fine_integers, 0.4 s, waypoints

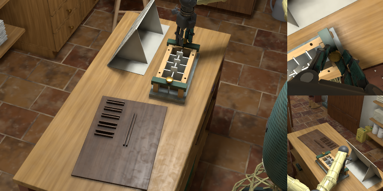R 644 -460 118, 0 0 -100, -67 -74 0, 40. Camera 345 1178 1415, 20 -67 -72, -95 -31 2
64355,-45988,11782,-29310,11248,-70,4016

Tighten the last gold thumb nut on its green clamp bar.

64387,-45978,11740,-31372,-1301,-129,4019
